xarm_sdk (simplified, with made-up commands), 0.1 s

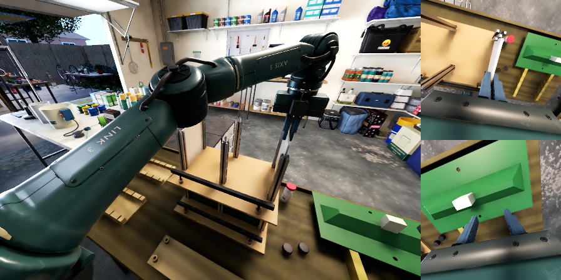R 503 -497 155, 0 0 -100, -20 -98 0, 57. L 528 -64 372, 3 -1 -100, -10 -100 0, 4. Base. Head 19 31. Camera 115 30 570, 81 28 -51, 33 -94 0
right.set_servo_cartesian([502.8, -496.5, 155.2, 179.9, 0.1, -11.5])
right.set_gripper_position(440)
left.set_servo_cartesian([527.9, -64.2, 372.2, 179.8, -1.8, -5.7])
left.set_gripper_position(31)
base.move(0.0, 0.0, 0.0)
head.move(19.3, 30.6)

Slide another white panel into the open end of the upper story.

right.set_servo_cartesian([502.7, -496.4, 155.5, 180.0, 0.1, -11.5])
left.set_servo_cartesian([527.3, -64.6, 350.2, 180.0, -0.1, -5.6])
left.set_gripper_position(144)
